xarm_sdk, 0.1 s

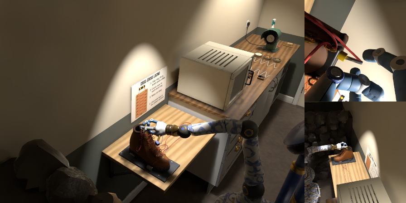R 720 49 1057, 97 9 -24, 24 -4 97, 31, tips 0 28 103, 18 11 147, -18 11 147. Base. Camera 121 1125 2038, 38 -75 -54, -87 -48 5
arm.set_servo_cartesian([719.8, 49.0, 1057.4, 103.9, -3.6, 94.4])
arm.set_gripper_position(186)
arm.move_thumb(0.0, 28.4, 102.7)
arm.move_index(18.1, 10.7, 146.6)
arm.move_middle(-18.4, 10.6, 146.7)
base.move(0.0, 0.0, 0.0)

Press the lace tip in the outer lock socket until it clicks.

arm.set_servo_cartesian([719.8, 49.1, 1055.1, 103.9, -3.6, 94.4])
arm.set_gripper_position(187)
arm.move_thumb(0.0, 28.5, 102.7)
arm.move_index(18.1, 10.8, 146.6)
arm.move_middle(-18.5, 10.6, 146.7)
